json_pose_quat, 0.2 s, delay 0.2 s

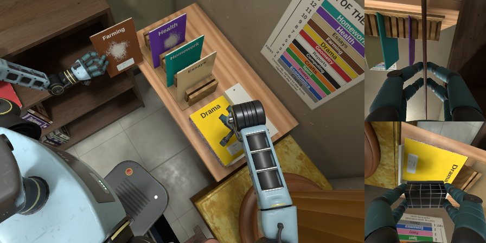R 546 -207 1030, 26 0 -96, 0 100 0, 67, tips 18 -41 132, 19 42 132, -19 42 132, -19 -41 132. L 450 398 918, 97 -23 -1, 23 97 -7, 0, tips 19 7 130, 19 -9 131, -19 -8 130, -19 8 130. Base. Camera 246 -188 1724, 25 18 -95, 65 -76 3
{"right": {"position": [0.546, -0.207, 1.030], "rotation": [0.133, 0.002, 0.991, -0.002], "gripper": 0.067, "thumb": [0.018, -0.041, 0.132], "index": [0.019, 0.042, 0.132], "middle": [-0.019, 0.042, 0.132], "ring": [-0.019, -0.041, 0.132]}, "left": {"position": [0.450, 0.398, 0.918], "rotation": [0.696, 0.059, 0.707, -0.108], "gripper": 0.000, "thumb": [0.019, 0.007, 0.130], "index": [0.019, -0.009, 0.131], "middle": [-0.019, -0.008, 0.130], "ring": [-0.019, 0.008, 0.130]}, "base": [0.000, 0.000, 0.000]}

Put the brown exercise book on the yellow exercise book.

{"right": {"position": [0.546, -0.208, 1.029], "gripper": 0.052, "thumb": [0.018, -0.023, 0.130], "index": [0.018, 0.010, 0.126], "middle": [-0.018, 0.010, 0.126], "ring": [-0.018, -0.010, 0.126]}, "left": {"position": [0.411, 0.295, 0.918], "rotation": [0.674, -0.022, 0.705, -0.219], "thumb": [0.019, -0.015, 0.117], "index": [0.019, 0.023, 0.108], "middle": [-0.019, 0.023, 0.109], "ring": [-0.019, -0.022, 0.110]}}
